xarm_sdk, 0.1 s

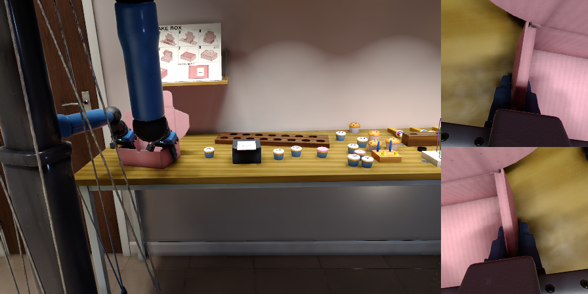R 483 -43 32, 47 0 -88, 1 -100 0, 14. L 483 166 25, 45 0 -89, 0 -100 0, 13. Base. Camera -672 -720 493, 89 34 -31, 35 -94 -4
right.set_servo_cartesian([482.7, -43.4, 32.0, 180.0, -27.9, 0.5])
right.set_gripper_position(128)
left.set_servo_cartesian([483.4, 166.0, 24.8, -179.7, -26.7, -0.1])
left.set_gripper_position(117)
base.move(0.0, 0.0, 0.0)

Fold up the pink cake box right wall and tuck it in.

right.set_servo_cartesian([482.8, -43.3, 24.8, 179.8, -27.8, 0.6])
right.set_gripper_position(111)
left.set_servo_cartesian([483.0, 166.9, 12.1, -179.8, -27.8, -0.5])
left.set_gripper_position(0)
base.move(-0.1, 0.1, 0.0)
